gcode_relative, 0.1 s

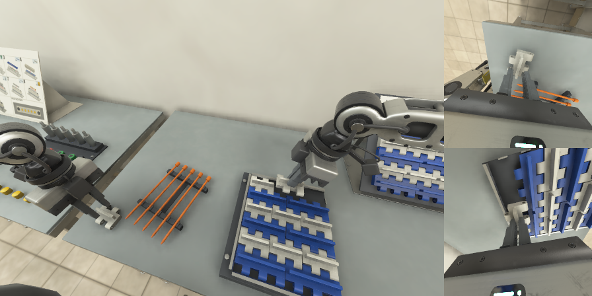R 393 -121 91, 2 21 -98, -99 11 0, 5. L 257 346 53, -4 -20 -98, 98 -21 0, 21. Base. Head 10 45. Camera 120 14 452, 70 12 -71, 17 -99 0

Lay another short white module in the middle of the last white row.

T1 G91 G1 X0.1 Y-0.9 Z-4.5 A0.0 B0.0 C-0.4 S0.0
T2 G91 G1 X-0.1 Y0.4 Z-3.2
